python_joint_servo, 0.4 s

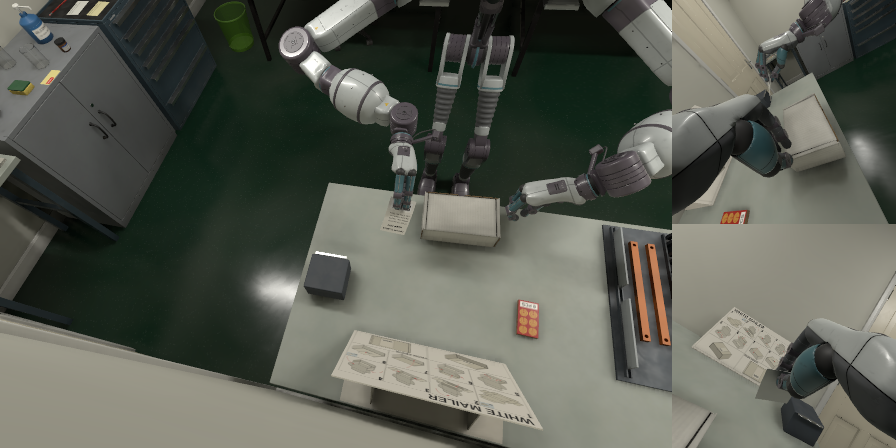R joints 78 58 -77 123 -17 -60 90, 754 -178 195, 71 6 -71, 70 5 71, 0, tips 21 48 152, 30 63 154, 6 69 154. L joints 77 50 -56 100 99 -62 -41, 703 146 156, 4 -17 -98, -22 96 -17, 8, tips 22 -44 153, 30 -72 155, 6 -72 154. Torso joints 484. Base. Camera 1292 -138 1094, -43 -21 -88, -24 96 -12
right.servo_j([1.362, 1.012, -1.343, 2.155, -0.299, -1.042, 1.574])
right.gripper.move(0.000)
right.move_thumb(0.021, 0.048, 0.152)
right.move_index(0.030, 0.063, 0.154)
right.move_middle(0.006, 0.069, 0.154)
left.servo_j([1.352, 0.881, -0.972, 1.740, 1.729, -1.076, -0.724])
left.gripper.move(0.008)
left.move_thumb(0.022, -0.044, 0.153)
left.move_index(0.030, -0.072, 0.155)
left.move_middle(0.006, -0.072, 0.154)
torso.move(0.484)
base.move(0.000, 0.000, 0.000)

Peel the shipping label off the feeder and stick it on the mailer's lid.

right.servo_j([1.324, 0.841, -1.383, 2.224, -0.427, -1.273, 1.534])
right.move_thumb(0.022, 0.058, 0.150)
right.move_index(0.029, 0.056, 0.152)
right.move_middle(0.006, 0.066, 0.153)
left.servo_j([1.354, 0.881, -0.971, 1.741, 1.730, -1.076, -0.722])
left.move_middle(0.006, -0.073, 0.154)
torso.move(0.483)
